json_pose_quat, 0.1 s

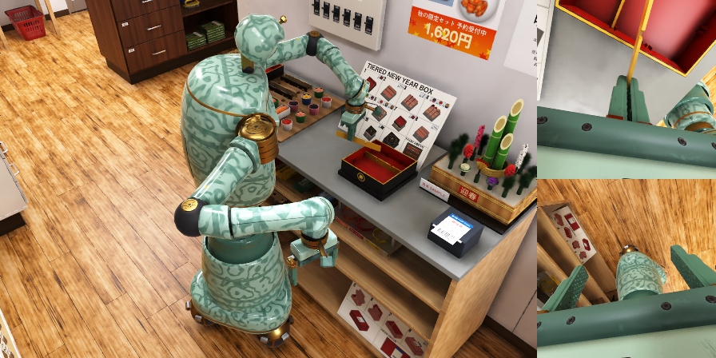R 165 -548 159, 1 0 -100, -94 -34 -1, 110. L 466 72 118, -1 1 -100, -71 -71 0, 2. Base. Camera -38 -1273 1112, 10 76 -65, 99 -16 -4
{"right": {"position": [0.165, -0.548, 0.159], "rotation": [0.003, -0.818, 0.575, -0.004], "gripper": 0.110}, "left": {"position": [0.466, 0.072, 0.118], "rotation": [0.001, -0.924, 0.383, 0.008], "gripper": 0.002}, "base": [0.000, 0.000, 0.000]}

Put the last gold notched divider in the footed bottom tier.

{"right": {"rotation": [0.004, -0.818, 0.575, -0.004]}, "left": {"position": [0.479, 0.019, 0.121], "rotation": [-0.002, -0.927, 0.375, 0.004], "gripper": 0.000}}
